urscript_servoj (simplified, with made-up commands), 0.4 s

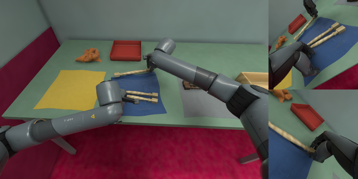R joints 60 38 -60 79 46 -60 45, 727 -99 51, -1 1 -100, 98 17 -1, 14, tips 16 33 123, 25 63 125, 6 64 125, -13 57 121. L joints 34 46 -58 130 23 -91 74, 466 60 28, -11 0 -99, -99 5 11, 51, tips 17 -15 124, 27 -85 125, 6 -79 125, -15 -79 122. Torso joints 585. Base. Head 0 49. Camera 129 0 537, 66 0 -75, 0 -100 0
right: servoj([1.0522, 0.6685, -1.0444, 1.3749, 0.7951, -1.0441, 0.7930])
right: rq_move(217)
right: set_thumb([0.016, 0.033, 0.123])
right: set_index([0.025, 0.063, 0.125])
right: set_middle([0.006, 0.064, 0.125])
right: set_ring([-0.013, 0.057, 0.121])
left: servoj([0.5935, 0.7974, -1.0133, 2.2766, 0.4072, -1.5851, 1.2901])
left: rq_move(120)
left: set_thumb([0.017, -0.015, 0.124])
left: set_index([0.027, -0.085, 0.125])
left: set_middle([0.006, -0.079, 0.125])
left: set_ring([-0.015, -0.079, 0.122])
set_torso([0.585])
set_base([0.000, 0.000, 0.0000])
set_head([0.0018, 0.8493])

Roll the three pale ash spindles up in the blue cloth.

right: servoj([1.0806, 0.6646, -1.0296, 1.3592, 0.8019, -1.0823, 0.8112])
right: rq_move(255)
right: set_thumb([0.019, 0.054, 0.114])
right: set_index([0.024, 0.051, 0.120])
right: set_middle([0.006, 0.055, 0.121])
right: set_ring([-0.014, 0.057, 0.121])
left: servoj([0.6851, 0.7320, -1.0035, 2.1990, 0.4299, -1.5797, 1.2430])
left: rq_move(78)
left: set_thumb([0.017, -0.006, 0.124])
left: set_index([0.027, -0.089, 0.125])
left: set_middle([0.006, -0.088, 0.125])
left: set_ring([-0.016, -0.088, 0.121])
set_base([0.000, 0.000, 0.0001])
set_head([0.0029, 0.8482])
